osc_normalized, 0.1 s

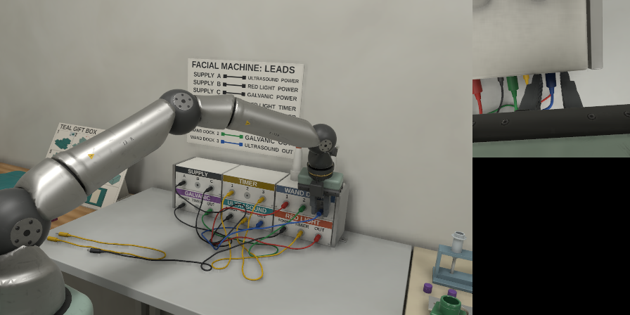R 715 -297 110, 30 2 -95, 10 -100 1, 23. Base. Camera -280 -630 509, 82 51 -25, 53 -84 4

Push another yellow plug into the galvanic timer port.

[-0.003, 0.002, 0.010, 0.000, 0.000, 0.000, 0.57, 0.000, 0.000, 0.000]
